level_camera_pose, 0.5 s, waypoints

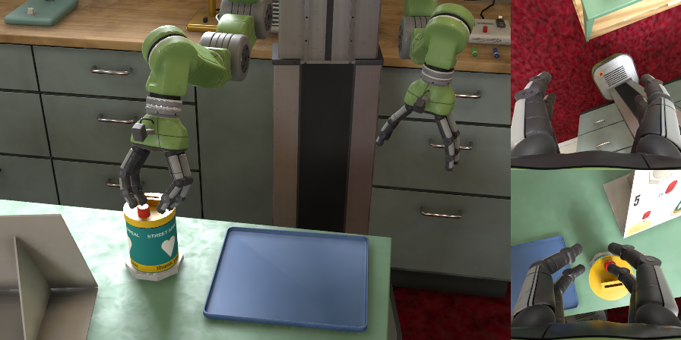R -184 693 1052, -15 91 -39, -95 -1 33, 36, tips 19 -26 146, 18 26 147, -18 26 146, -18 -26 146. L 319 730 1290, -14 99 -3, -85 -10 52, 126, tips 18 74 147, 18 -74 147, -18 -74 147, -18 74 147. Base. Camera 867, -1 52 86, 100 1 0
R454673513485591461405499533036t500500500i500500500m500500500r500500500 L580683573486599497415490552126t500500500i500500500m500500500r500500500 B500500500

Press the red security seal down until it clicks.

R454680513486591460405499533036m500501501r500499500 L580682573
